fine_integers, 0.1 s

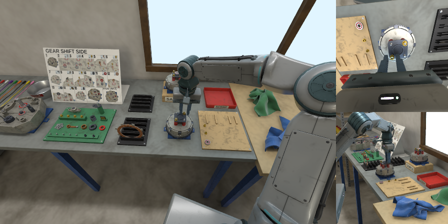R 473 275 118, 0 0 -100, -30 95 0, 21. Base. Head 21 46. Camera -1 178 616, 65 24 -72, 35 -94 0
47346,27520,11769,-4837,31019,47,2115,0,0,0,3585,8088

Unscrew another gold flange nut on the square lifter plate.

47352,27531,11756,-4295,31099,45,2106,5,2,3,3562,8089
